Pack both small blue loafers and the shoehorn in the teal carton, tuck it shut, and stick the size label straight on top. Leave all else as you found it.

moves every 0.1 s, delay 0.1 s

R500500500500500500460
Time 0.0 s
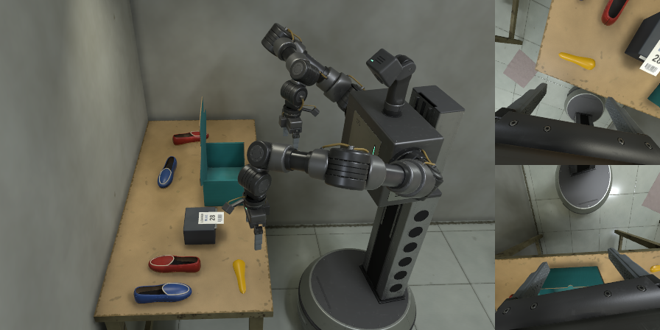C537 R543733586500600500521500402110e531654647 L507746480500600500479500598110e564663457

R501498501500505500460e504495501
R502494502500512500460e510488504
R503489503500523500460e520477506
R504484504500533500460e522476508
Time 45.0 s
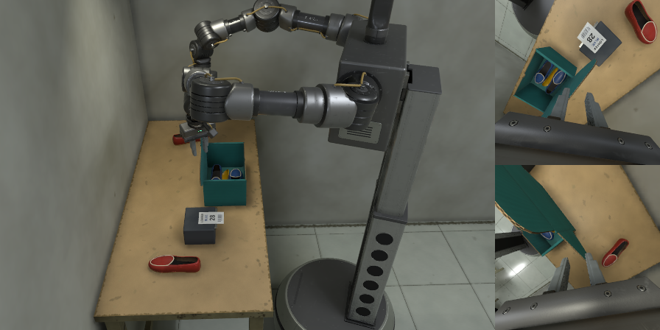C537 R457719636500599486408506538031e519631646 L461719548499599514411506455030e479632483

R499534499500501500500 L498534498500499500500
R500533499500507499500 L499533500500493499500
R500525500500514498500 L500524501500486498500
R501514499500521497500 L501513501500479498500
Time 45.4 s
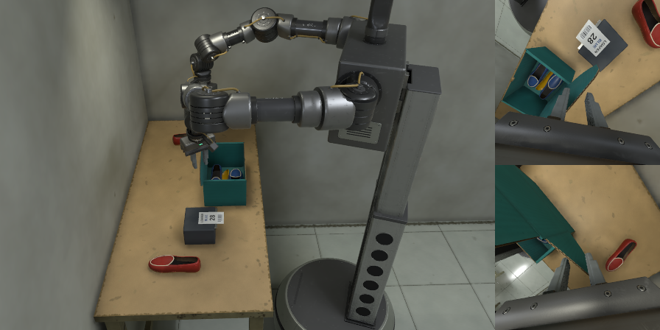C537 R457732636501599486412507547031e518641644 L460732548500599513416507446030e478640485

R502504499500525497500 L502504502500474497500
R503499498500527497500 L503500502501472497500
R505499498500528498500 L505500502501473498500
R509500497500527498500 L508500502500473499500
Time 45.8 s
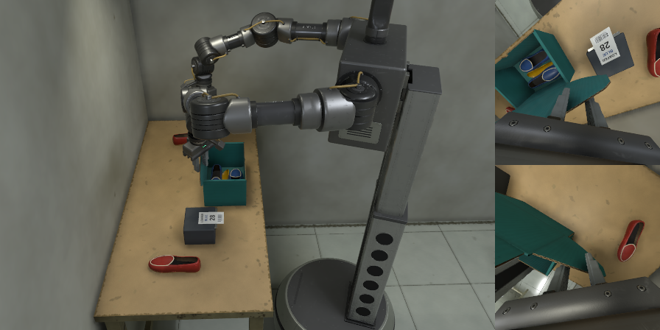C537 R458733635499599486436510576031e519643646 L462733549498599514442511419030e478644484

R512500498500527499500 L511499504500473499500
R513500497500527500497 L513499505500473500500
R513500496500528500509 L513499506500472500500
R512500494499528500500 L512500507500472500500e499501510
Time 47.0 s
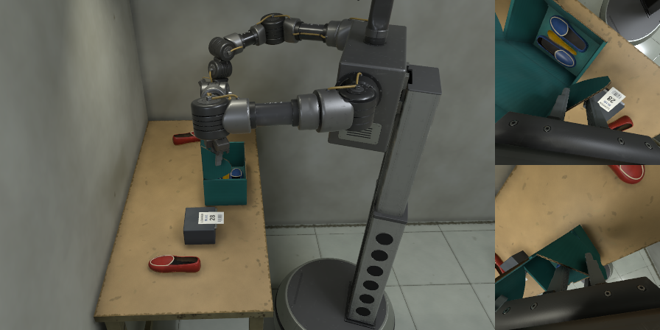C537 R471733625494597477537524590031e528651667 L474733561492597522544523413030e478649487

R505499479473504499500 L502499518527496501500
R506501483474500507500 L504501515527499508500
R509504489477497513500 L508504512523502514500
R514508495482495519500 L513508507517505520500
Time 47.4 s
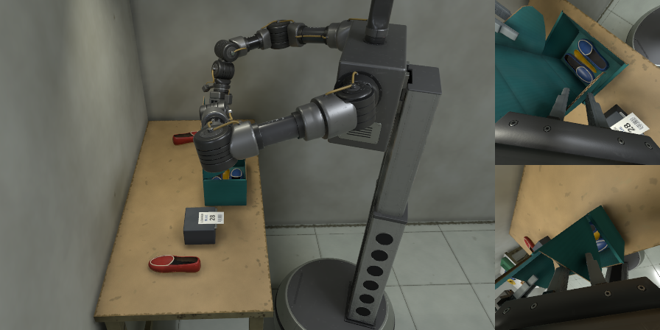C537 R474733618488583445535555576032e538662678 L476733568484583554541555427032e484663470

R517512499487494523500 L516511503512506524500
R519517501492495525500 L518516500507505526500
R518520501495497526500 L518519499505503526500
R516523501497499525500 L516522499503501524500
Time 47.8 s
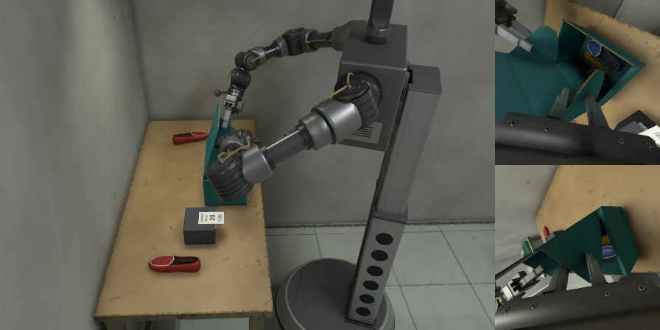C537 R481739617468568434507572569032e557675691 L484739569463567564512572432031e494681461

R514524502498500523500 L513523499501500523500e541559492
R511524502498500521500 L510523498500499522500
R509523502498501519500 L508522498500499520500
R507519502498501515500 L505518497499499516500
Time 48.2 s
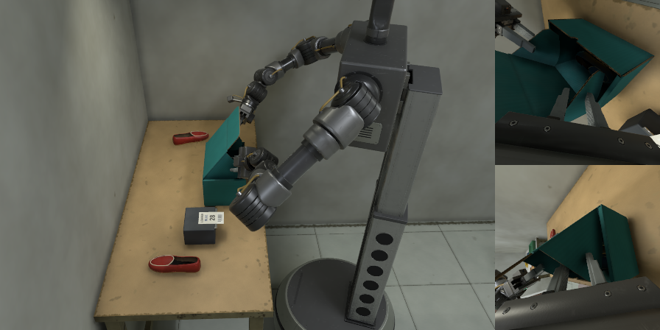C537 R486747617450554432485572568032e572686694 L489748569445554564491572432031e509703460

R504511501499501509500 L502511498500499510500
R500505501
R499502500499500500500
hold
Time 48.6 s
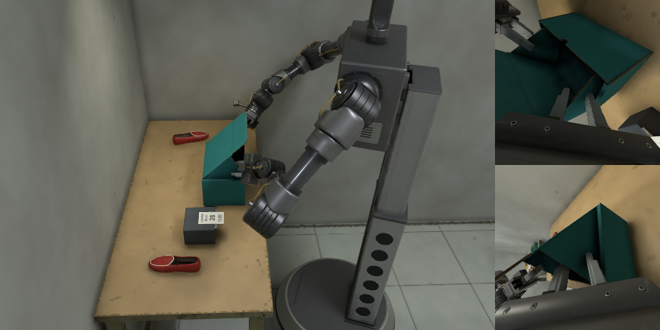C537 R487750618445549432480571568032e575689694 L489750569440549563485571431031e514708462

R500501501499500499510 L499500500500500500500
R503497503
R508492507
R514486512
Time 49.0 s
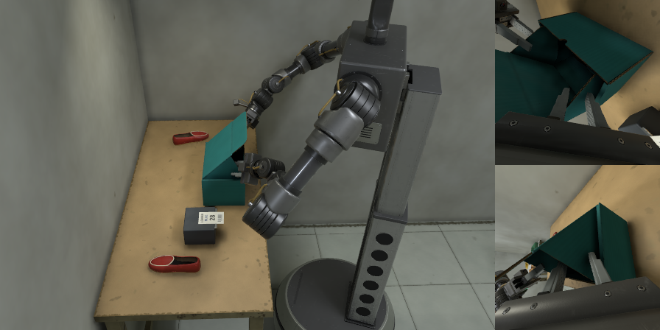C537 R489748619445549432480571567042e577688695 L489750569440549563485571431030e514708462

R519481517501499500500
R525475511506497495500e511470520
R532468501513496489460
R534460489518495485460
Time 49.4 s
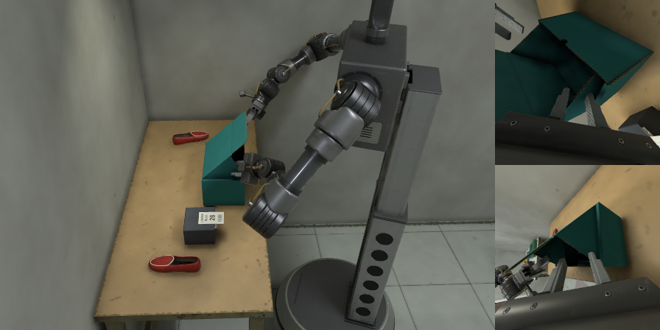C537 R499738623451558435483567573041e581677703 L489750569440549563485571431030e514708462

R532454482519494485460
R523448478517494487500
R512446476514495489500
R494451471511496491500
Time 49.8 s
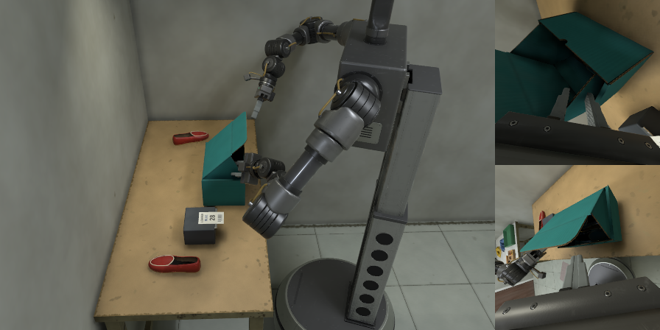C537 R509718615467579448488551585000e566660702 L489750569440549563485571431030e514708462

R478459466509497493500e433456463
R463477462508497494500e436467456
R455494462507497494500 L500500499501500500512
R458508467506498494500 L503497497
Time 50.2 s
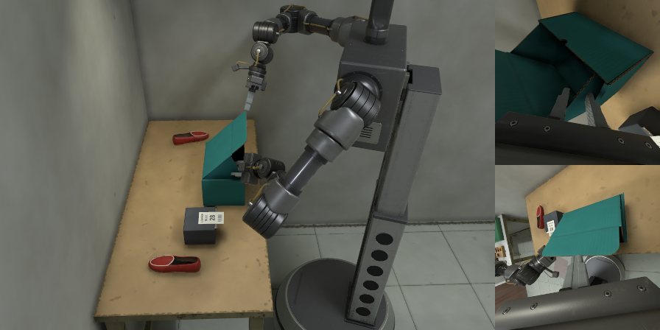C537 R496708601476587457488542590000e541647685 L489750568440549563485571431030e514709462

R466514474505498495500 L508491495
R483517483504499497500 L514486489500500500500
R498517490 L518483483e510498486
R510514496501500500500 L512480473500500499500
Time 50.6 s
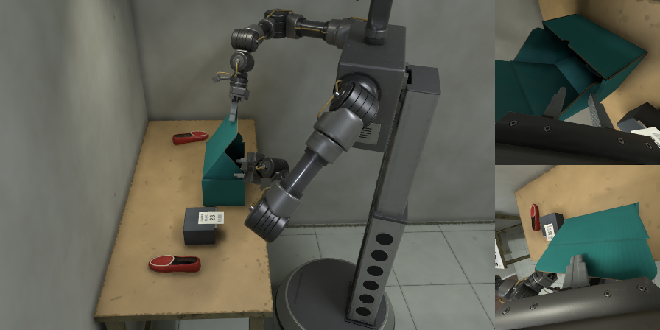C537 R487714593482591462489537592000e531648672 L494745564440549563486571431042e517709458

R515512499 L503478465499501498528
R515512501 L485480468497503496500
R512511500 L470484477496504492500
R511511500 L462489488494504489500
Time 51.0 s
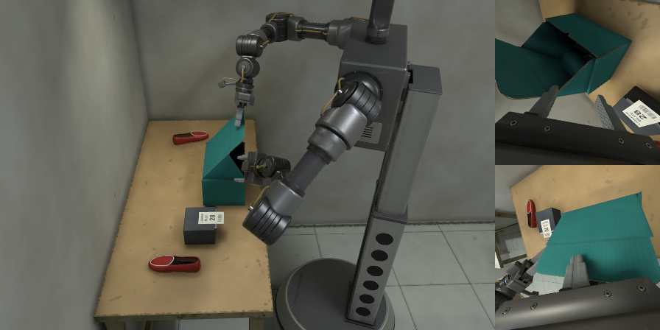C537 R493718593482591462489537592000e532651673 L490737552446554564487570430070e510690444

R512512501 L461497502492504487500e448426512
R513514502 L462502513491505487500e452439531
R514516502 L461505523490505486500e457452544
R516519501 L459508532489506484500
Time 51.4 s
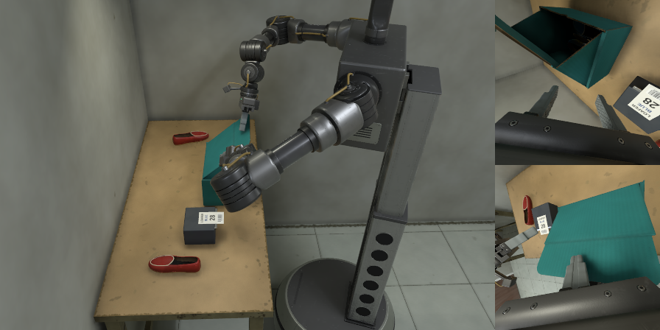C537 R498724593482591462489537592000e534656675 L474737556461569560494564423070e491666453

R517521501 L461512539488506482500
R516523501 L463515543488506482500
R514524501 L468517544488506483500
R513523501 L473519543489506484500e489493583
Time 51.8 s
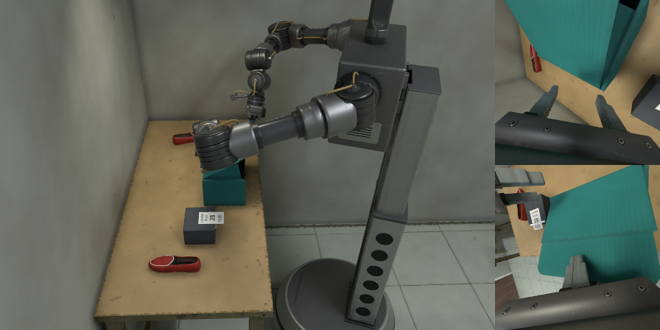C537 R504733593482591462489537592000e537663677 L459743573485585551501551414070e480658482

R511522501 L478522539490506485500e497497585
R509522501 L484526531491505487500
R508522500 L490530525492504489500
R507523500 L495533516495502493500
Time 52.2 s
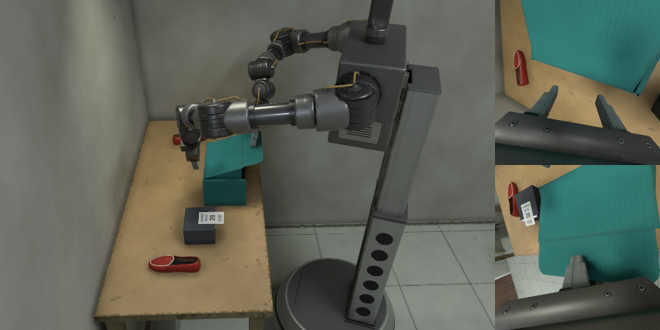C537 R508743593482591462489537592000e540670677 L452754587507592539503539408070e482661515

R507525500 L498535508
R507527500 L503529500499500500500
R506527499 L508519499
R504527499 L511509500
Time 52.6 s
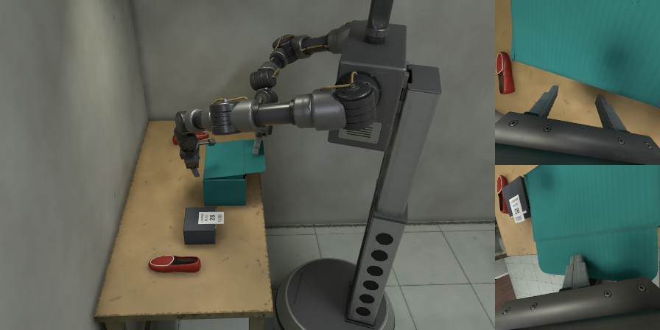C537 R511755593482591462489537592000e544678677 L453766589509592537503537407070e487669525

R504528500 L513504500
R503529500e506515496 L509501500
R503531500 L504500499
R502534500
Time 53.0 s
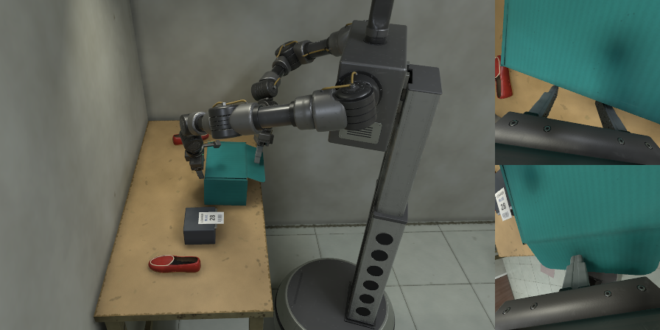C537 R512764593482590461489537592000e547684676 L457766589509592537503537407070e486669522

R502537500
R500537500
R498530500
R496518500
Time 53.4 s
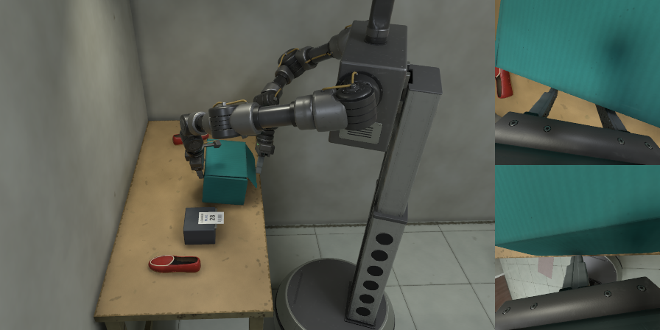C537 R513777593483591461489537592000e550691673 L456766589509592537503537407070e486669522

hold
hold
hold
hold
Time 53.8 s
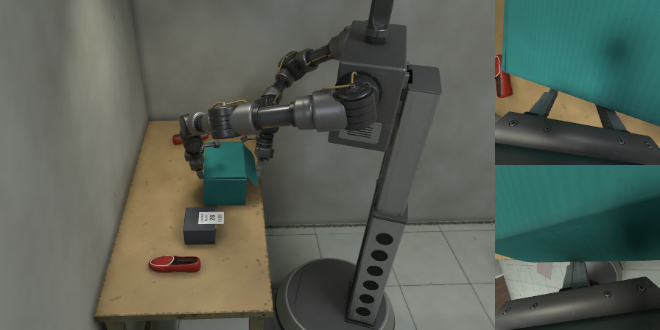C537 R513779594482591462489537592000e550692673 L456766589508592537504537407070e486669522

R496491499
R495481499
R492470500
R490465500
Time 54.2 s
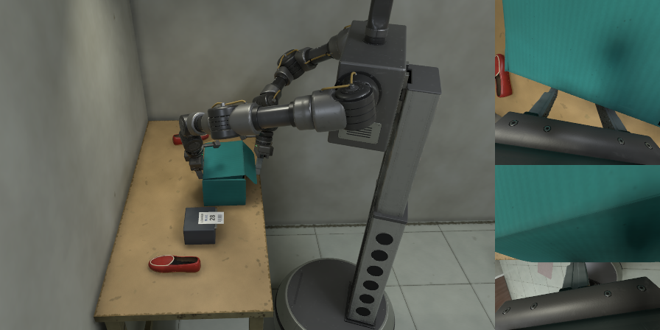C537 R512773593482591462489537592000e549689674 L456766589508592537504537407070e486669522

R487462499
R485462499
R479467499
R473473499
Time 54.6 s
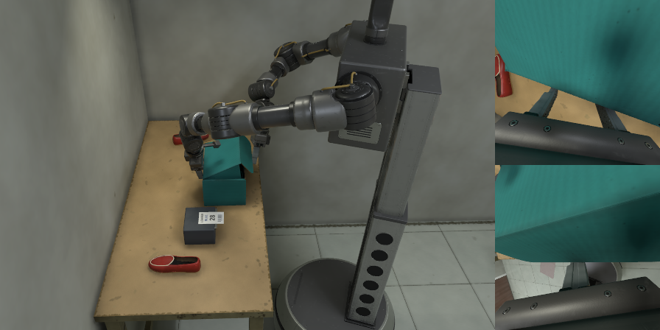C537 R506759593482591462489537592000e543681674 L456766589508592537504537407070e486669522

R472481499
R478486499
R495489500
R513488500
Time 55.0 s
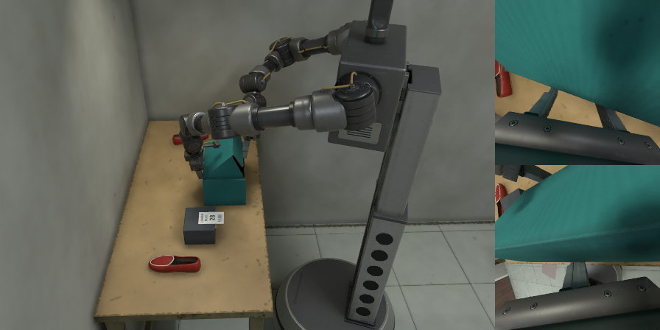C537 R499753593482591462489537592000e539676672 L456766589509592537504537407070e486669522

R528487501e506493512
R535484501500501500500
R535480502499505498500
R531475501498512495500
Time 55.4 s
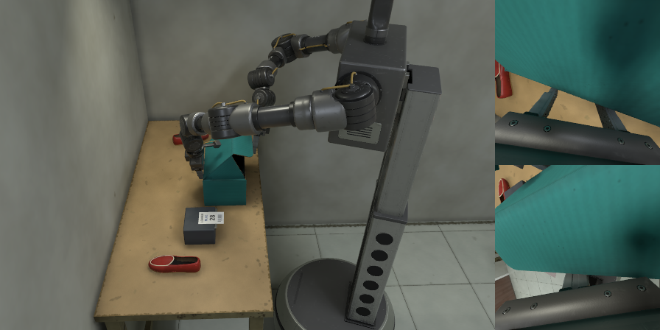C537 R511747593482591462492537592000e542674678 L457766589509592537504537407070e486669522

R516470501495524491500
R502465501493535486540
R493462502491542483540
R489464501491544483540
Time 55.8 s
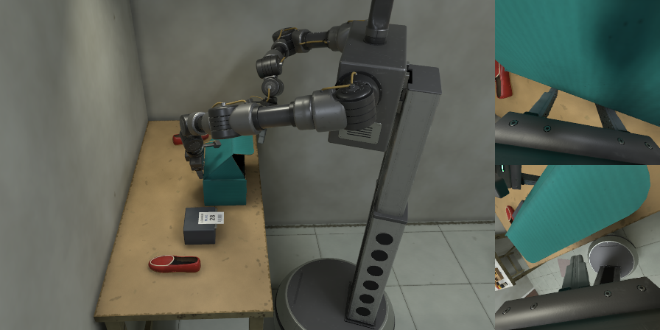C537 R514733594480590462538543582014e541666680 L457766589509592537503537407070e486669522

R483474500491544483540e489478494
R477484497491544483540
R472492495492543483500
R470499494492540485500 L500500500
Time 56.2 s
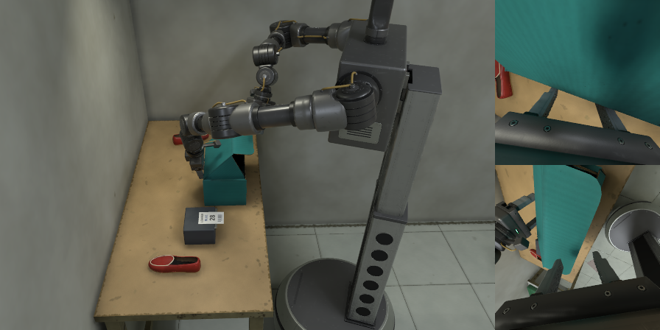C537 R505726593479591464587535536068e536660676 L457766589509592537503537407070e486669522

R473509495494531489500
R478520497496520492500
R483527499498510496500
R485530500
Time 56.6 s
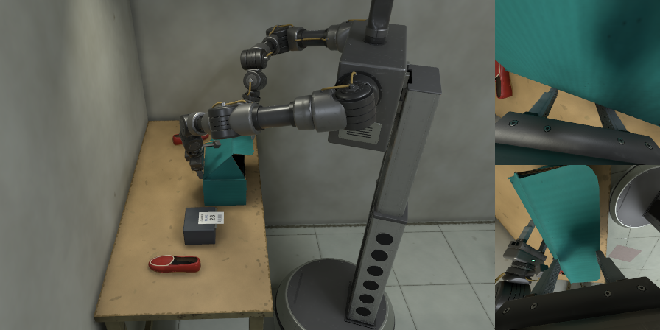C537 R496732592479591465597524504068e534665671 L456766589509592537503537407070e486669522

R482526500
R478521499
R477515499
R480512499
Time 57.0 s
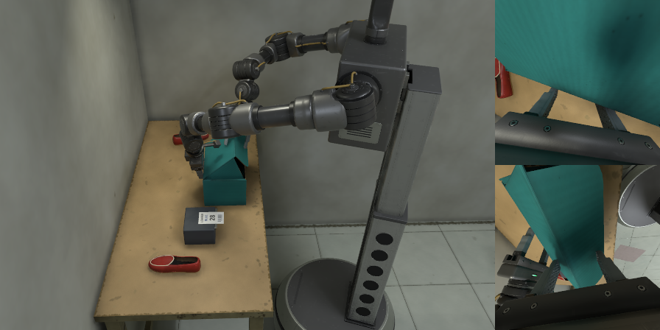C537 R488741591479591465597523504069e533670667 L456766589509592537504537407070e486669522

R488511499
R497513500
R501516500
R503517500
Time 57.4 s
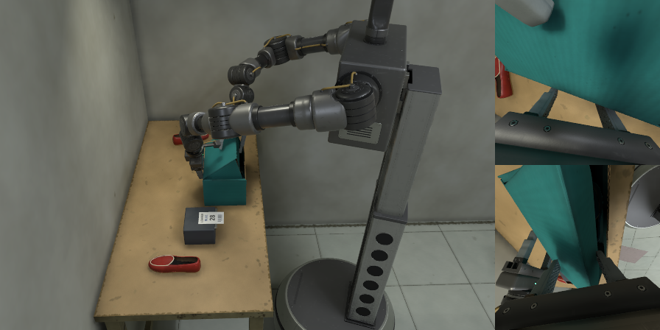C537 R485747591479591465597523504068e533673666 L456766589509592537504537407070e486669522

R503516500e503507500
R503514500500500500507
R505510500500500497500
R508505500500500494521
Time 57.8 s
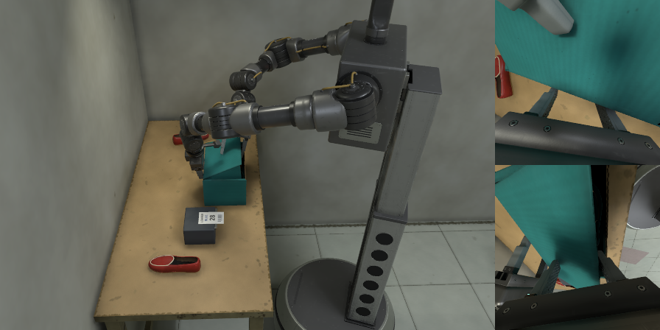C537 R487752591480591465597523504076e534675665 L456766589509592537504537407070e486669522

R508501500500500492500
R509499500500500492514
R511499500501500491500
R511499500501500491507
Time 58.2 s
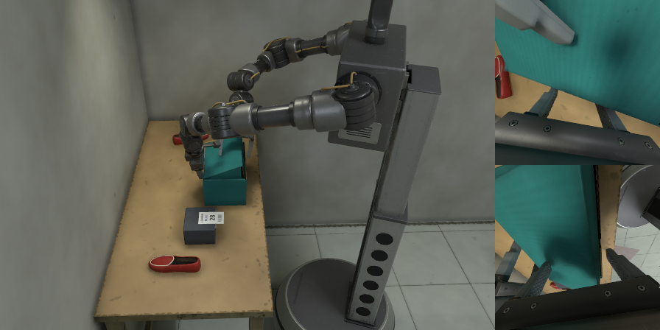C537 R490752591490593465599512504104e532674663 L456766589509592537503537407070e486669522

R508503500500500493500
R505507500500500496500
R504512501
R504514501
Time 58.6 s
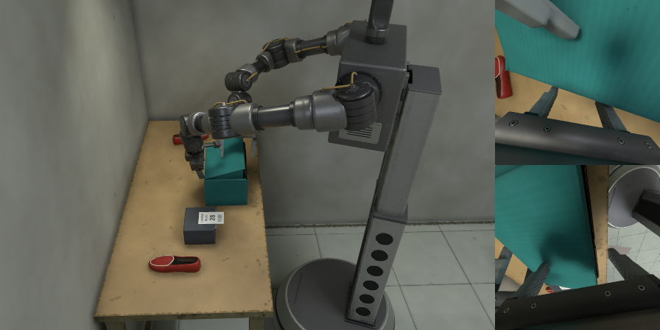C537 R492754591496594466600506504110e532675662 L456766589509592537503537407070e486669522

R503515501
R501514500
R500511500
R500507500
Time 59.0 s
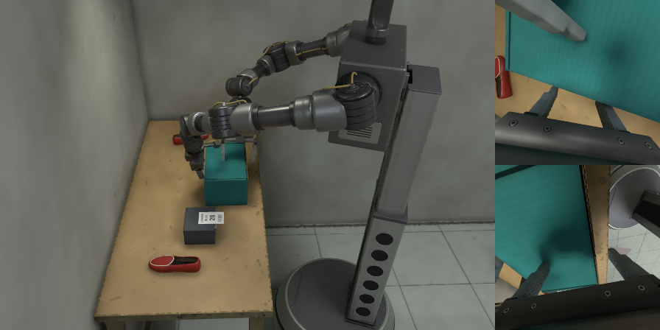C537 R493759592496594466600506504110e533678661 L457766589509592537503537407070e486669522

R500505500
R500505500
hold
hold
R500495500 L497492500
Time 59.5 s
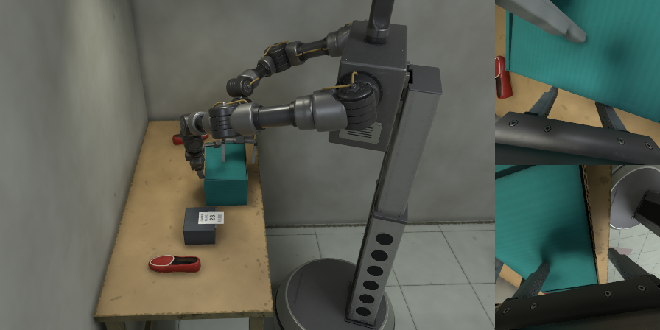C537 R493759592494594465600507504110e533678661 L457766589509592537503537407070e486669522

R500484500500499498500 L495482500
R497468501500492501500 L492468498501499500500
R496461503499484505460 L493461494502498501500
R493469506498471509460 L498460481505492502500
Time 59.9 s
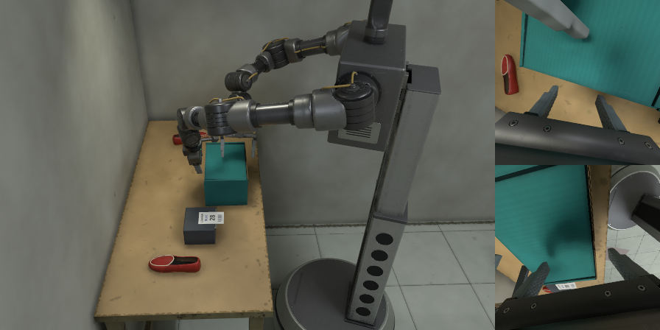C537 R492749592496593465598510514110e531671663 L454755588508592538505538408070e482662516

R491483508497461512460 L505466467509485504474
R488491509497456515460e496480504 L511477453513480505500
R486492508496456517460e495479503 L516487446515478505500
R487492509496456518460e495480502 L522499444516479503500
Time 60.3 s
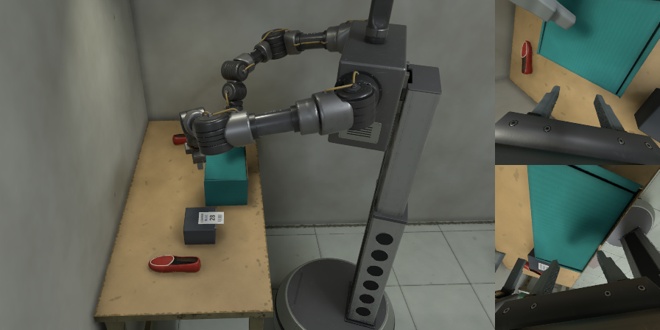C537 R487743596500591459571529565057e530663665 L458745571490585552524553418051e481661480

R488492510495456518460e496484500 L525506447516480503500
R489492511495457519460 L527512449516482502500
R488493511495457519473 L527516450516483502500
R488493510494457520500 L527521450517483502500
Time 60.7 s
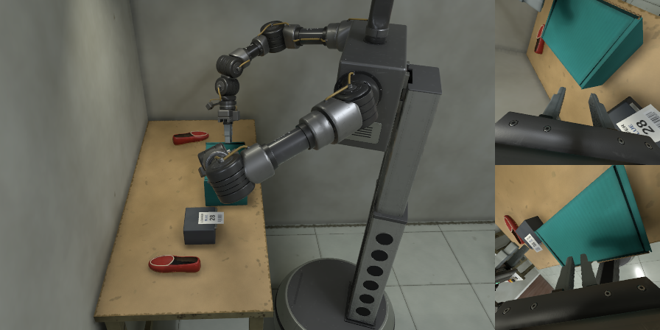C537 R482740600504589454511546588000e528656665 L468748550472571565540570441044e496672448

R487492509494458520500 L527523450518484502500
R487492510493458521500 L528525449519484501500
R488492510493458522500 L527525451520484501500
R488493511492458523500 L524524455521485502500
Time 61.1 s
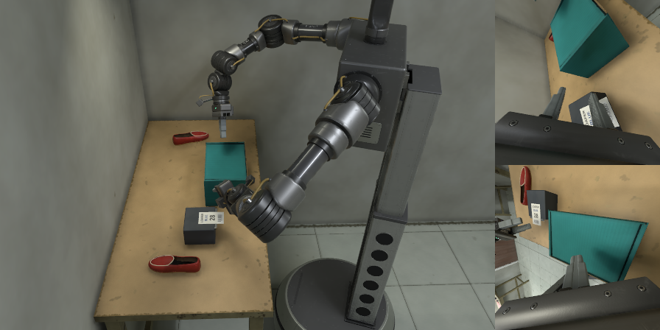C537 R477737604507585448448547571000e526650663 L479757530455553572550582471044e517682430

R488493511492458524500 L522522459520486502500
R487493510492460524500 L517516469516489502500
R487492510491460524500 L512512478512493501500
R488493509491462523500 L506506489507496501500
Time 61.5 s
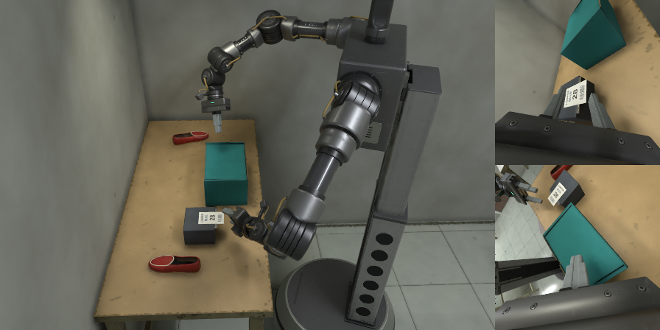C537 R472734608511582443406527521000e523645659 L486763517443534575550587499044e530691427

R489493509492466522500
R492495507493473518500
R495497506495481513500
R497498503497490507500
